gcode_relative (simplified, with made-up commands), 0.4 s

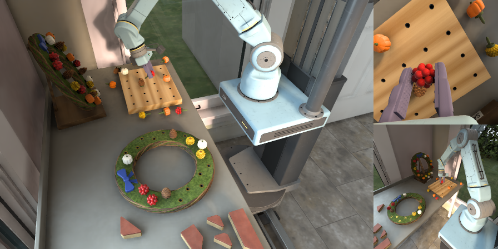R 467 -160 112, -28 30 -91, 43 89 16, 29. Base. Camera 644 758 724, -25 -68 -69, -94 34 0

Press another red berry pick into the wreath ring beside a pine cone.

G91 G1 X13.4 Y96.8 Z5.8 A8.2 B17.3 C-5.8 S0.0
